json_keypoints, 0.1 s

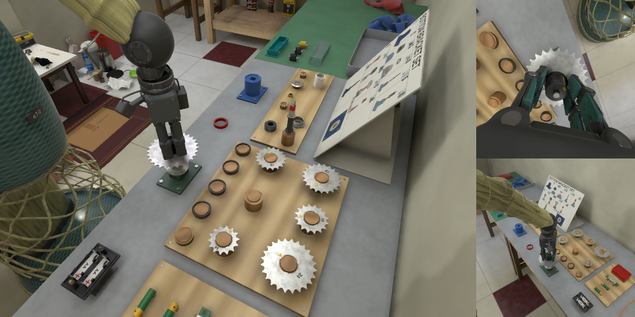R 622 -100 108, -1 0 -100, -46 89 1, 41. Camera 838 -535 546, -10 68 -73, 99 14 -1
{"arm": {"points": [623.4, -100.6, 228.4, 636.2, -127.0, 108.2, 608.4, -73.2, 108.6]}}

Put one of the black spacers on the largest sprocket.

{"arm": {"points": [622.4, -101.1, 227.0, 632.4, -121.9, 106.8, 610.6, -79.6, 107.1]}}
